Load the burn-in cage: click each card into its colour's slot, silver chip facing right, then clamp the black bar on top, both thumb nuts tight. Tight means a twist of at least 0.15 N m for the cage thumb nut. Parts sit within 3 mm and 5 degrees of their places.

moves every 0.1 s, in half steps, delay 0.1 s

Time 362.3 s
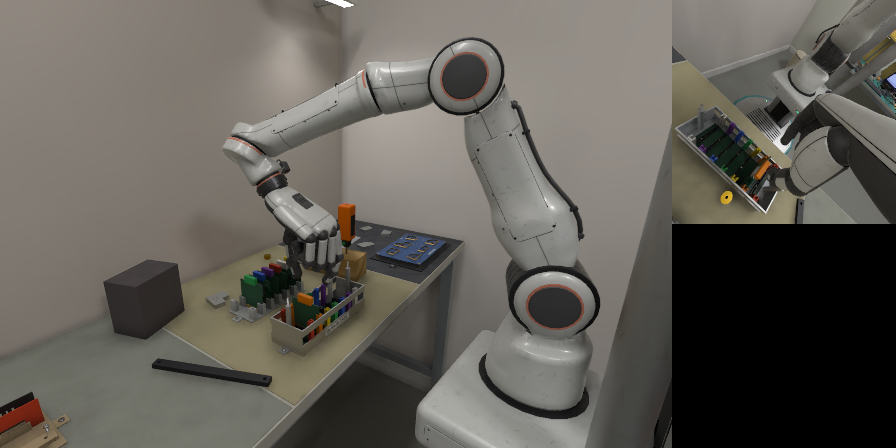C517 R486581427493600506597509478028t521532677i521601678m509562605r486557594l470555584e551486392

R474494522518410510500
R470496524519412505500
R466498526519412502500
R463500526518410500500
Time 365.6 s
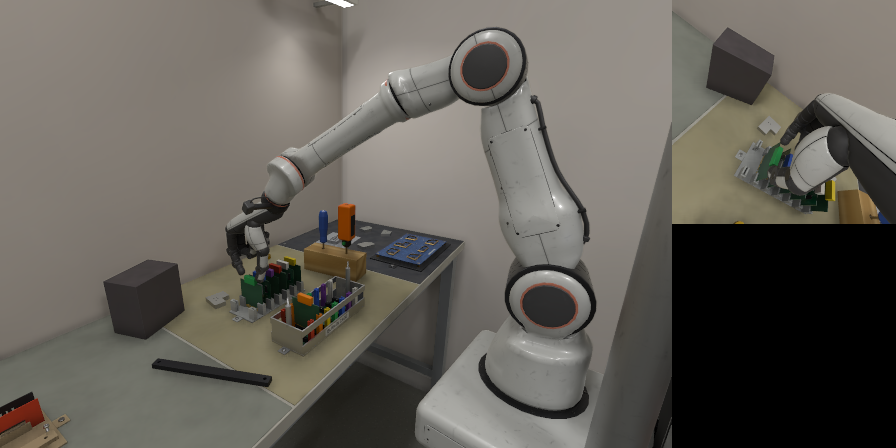C517 R446594455500600500418500558022t522537677i522597678m509562605r486557594l470555584e558484395

Rt500505499i500498499
Ri500492498m500500499r500500499
Rt500509497i501486497m500500495r500500496l500501497
Rt501514496i502482495l501500496
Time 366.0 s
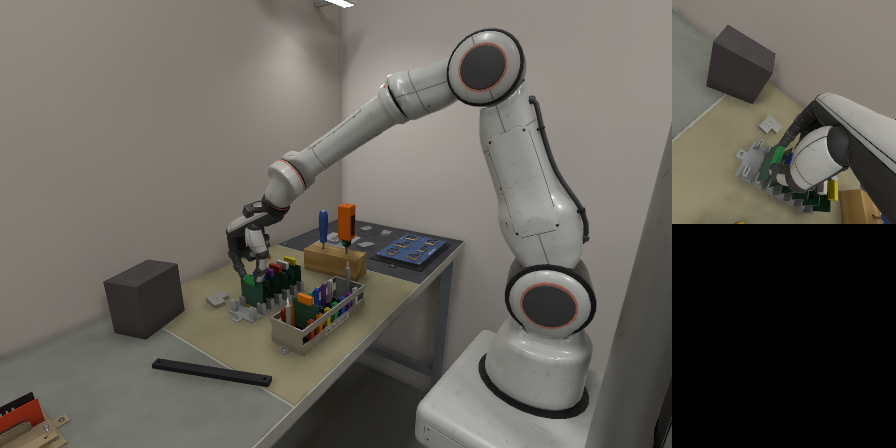C517 R446594455499600500418499558018t521539677i521594678m509562605r486557593l470555584e558484395

Rm500500495r500500496l501501496
R503496500i502485496m500500496r500500496l501501496
R503480500t501515496m500500496r500501496
R503458500m500500496r500501496l500501497
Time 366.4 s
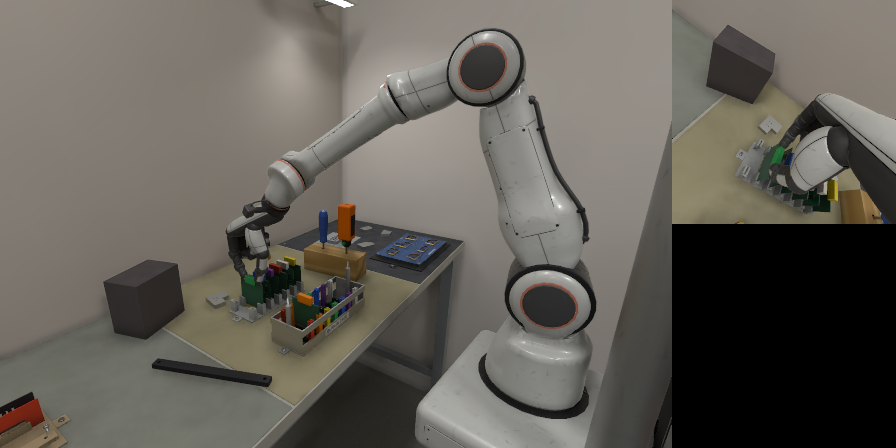C517 R447594455500600500418500558018t521538676i521592678m509562598r486557587l470557579e558484394

R503438500m500500496r500501496l500501497
R501428498m500500496r500501496l500501497
R500416500m500500496r500501496l500501497
R506410499m500501496l500501497
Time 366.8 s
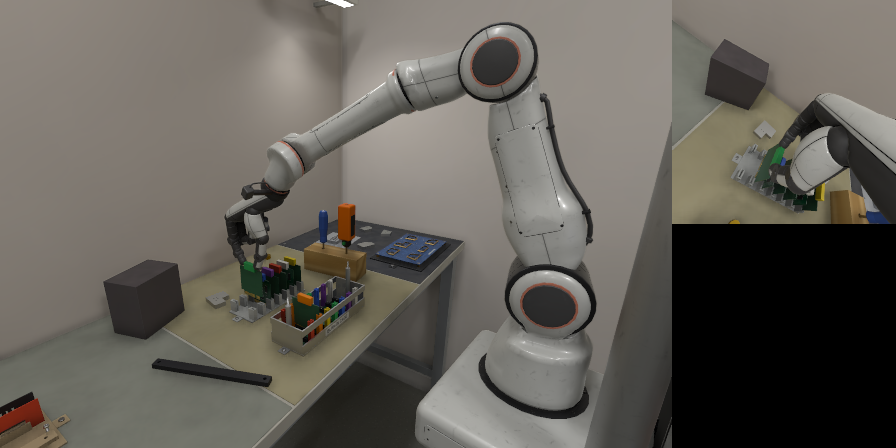C517 R446580455499600500418499558018t521538676i521592678m509562593r486558582l469558575e563482392

R526424493r499502498
R551446485
R573470477
R587490473
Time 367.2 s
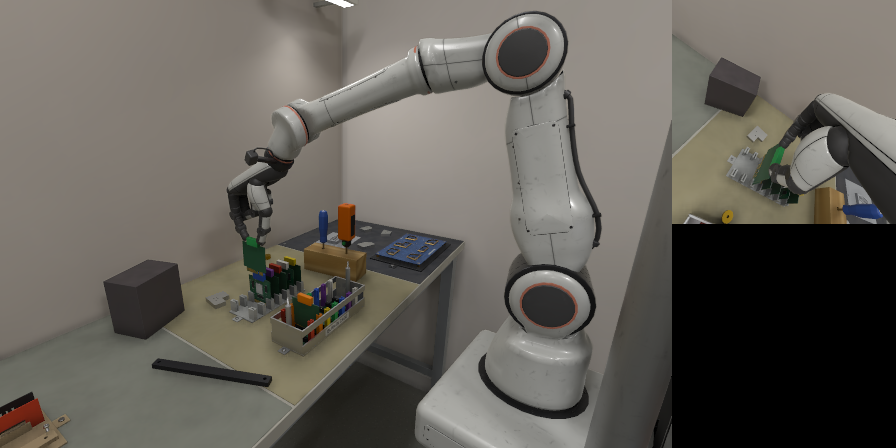C517 R454566453499600501418499558018t521538676i521592678m509563590r486560580l469559572e574479386

R593500473m500501499r500502499
R591500471
R591500471
R593502473
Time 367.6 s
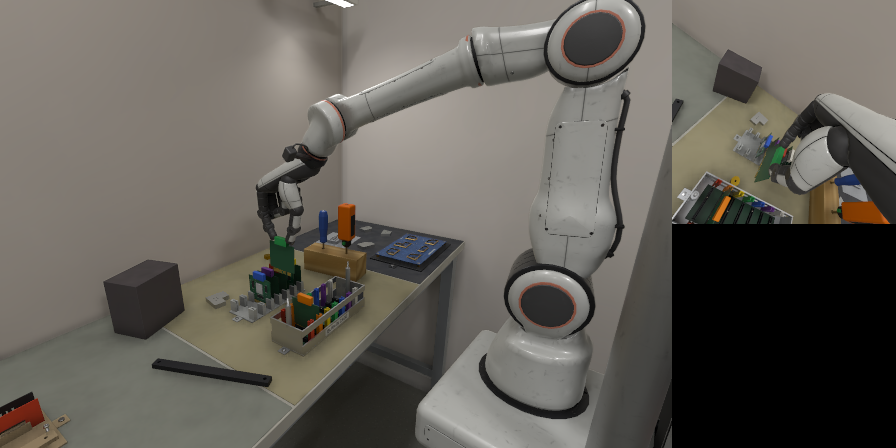C517 R473566446498600501418498558019t521538676i521592678m509564589r486561579l469559572e591478376

R587506476
R579514477
R551534485
R524554493
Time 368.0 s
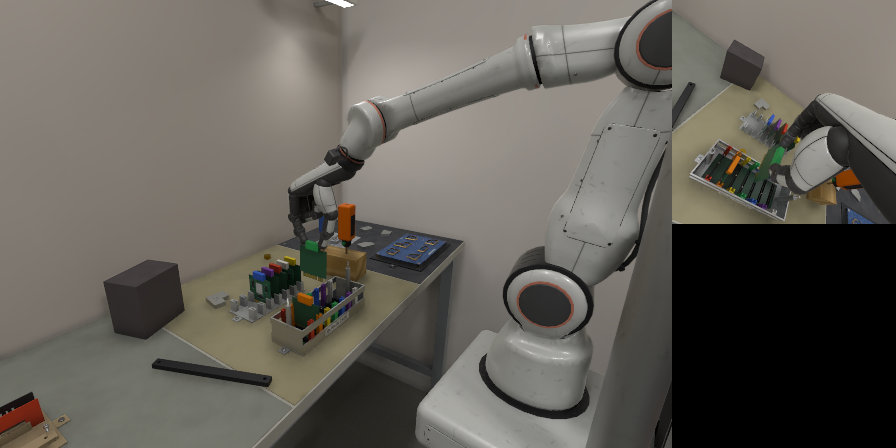C517 R490568441498600501418498558019t521538676i521592678m509564589r486561579l469559572e603480367

R506558499
R500546500
R500522500
hold
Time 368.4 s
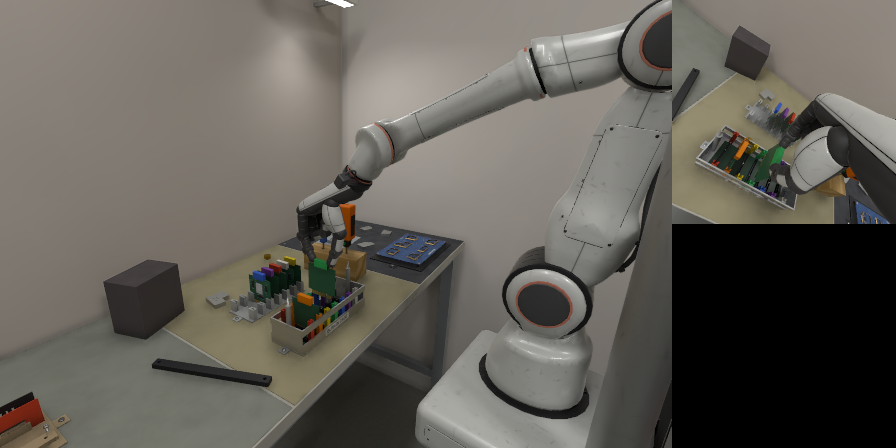C517 R492579441500600500418500558019t521538676i521592678m509564589r486561579l469559572e601479368

hold
R502510501
R499522502501500498500
R499528502
